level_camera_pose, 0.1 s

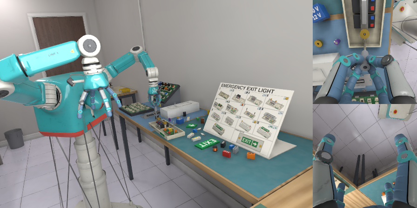R -215 175 694, 1 100 1, 80 -1 60, 126, tips 0 -73 123, 72 0 123, 0 72 123, -72 0 123. L -46 343 1344, -2 100 1, -39 0 -92, 11, tips 0 12 123, 11 0 123, 0 -12 123, -13 0 123. Base. Camera 486, -3 25 97, 99 11 0
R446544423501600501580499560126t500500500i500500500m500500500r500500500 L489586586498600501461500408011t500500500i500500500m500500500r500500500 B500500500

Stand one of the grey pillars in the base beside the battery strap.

R446544424 L488587586498600501461500408000t500490494i484502491m500516492r517502490
